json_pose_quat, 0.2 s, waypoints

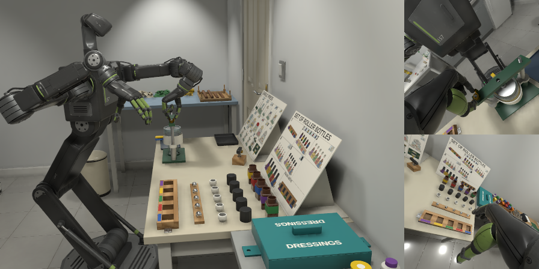R 365 -424 313, -1 0 -100, 100 0 -1, 96, tips 15 -12 123, 21 106 124, 4 106 125, -13 107 122, -28 104 102. L 378 8 222, -2 -1 -100, 99 12 -2, 8, tips 10 -30 123, 16 -63 125, 6 -43 74, -10 -40 66, -22 -39 60. Base. Camera 825 -1552 597, -19 94 -28, 98 18 -3
{"right": {"position": [0.365, -0.424, 0.313], "rotation": [0.004, -0.707, -0.707, 0.002], "gripper": 0.096, "thumb": [0.015, -0.012, 0.123], "index": [0.021, 0.106, 0.124], "middle": [0.004, 0.106, 0.125], "ring": [-0.013, 0.107, 0.122], "little": [-0.028, 0.104, 0.102]}, "left": {"position": [0.378, 0.008, 0.222], "rotation": [0.004, -0.663, -0.748, 0.009], "gripper": 0.008, "thumb": [0.010, -0.030, 0.123], "index": [0.016, -0.063, 0.125], "middle": [0.006, -0.043, 0.074], "ring": [-0.010, -0.040, 0.066], "little": [-0.022, -0.039, 0.060]}, "base": [0.000, 0.000, 0.000]}

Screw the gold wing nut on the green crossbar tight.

{"right": {"position": [0.365, -0.426, 0.312], "rotation": [0.000, -0.707, -0.707, 0.001]}, "left": {"position": [0.378, 0.006, 0.234], "rotation": [0.004, -0.664, -0.748, 0.008], "gripper": 0.006, "thumb": [0.009, -0.031, 0.122], "index": [0.016, -0.060, 0.125], "little": [-0.021, -0.039, 0.059]}}
